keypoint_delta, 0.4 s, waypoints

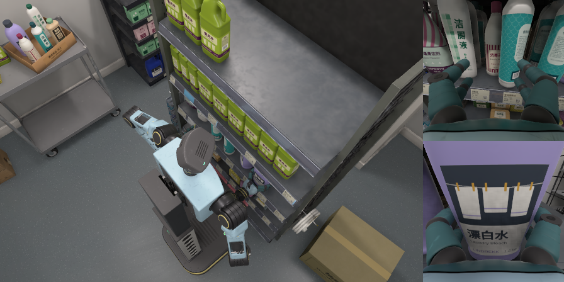R 236 1588 638, 77 0 63, 63 0 -77, 107, tips 19 -59 130, 19 64 130, -19 59 130, -19 -57 131. L -124 1552 886, 69 1 72, 72 0 -69, 78, tips 19 47 131, 19 -47 132, -19 -47 131, -19 48 131. Base. Camera 1655, -3 88 48, 100 3 0

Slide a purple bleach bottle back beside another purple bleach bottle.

R500498498512501485488499515t500526504i500453502m500458502r500538502 L500500499497500505503499498t500501500i500500500m500500500r500500500 B500501500
